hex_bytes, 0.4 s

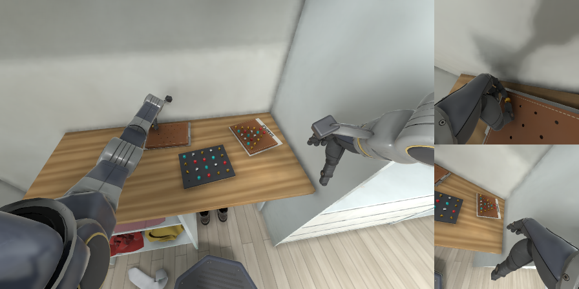R 247 322 235, 0 100 0, 18 0 98, 96, tips 15 -12 123, 21 106 124, 4 106 125, -13 107 122, -28 104 102. L -348 604 650, 0 100 0, 81 0 -58, 6, tips 18 -32 106, 18 -60 108, 6 -45 63, -10 -43 55, -22 -42 50. Base. Camera 619, 0 75 66, 100 0 0

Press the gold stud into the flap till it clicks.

800800800800800800000800800800800800800800800800800800800800800800801814745800800800FFF7F37C780381185180480080E89A80382A890808826873800800800
